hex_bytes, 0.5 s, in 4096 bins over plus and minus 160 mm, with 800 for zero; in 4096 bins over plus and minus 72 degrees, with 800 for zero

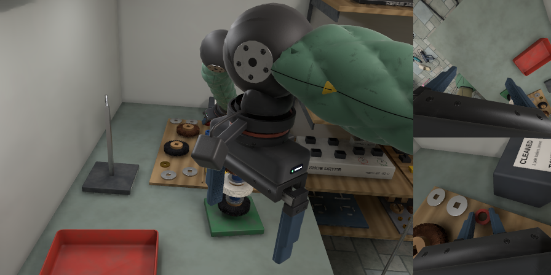R 52 748 1536, -37 71 60, 86 0 52, 31. L 67 302 349, 0 100 0, -61 0 79, 110. Base. Camera 777, 3 48 88, 100 -6 0

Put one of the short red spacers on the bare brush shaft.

8BE80274B7FD7FE7FEFFD800800800800800800000800800800
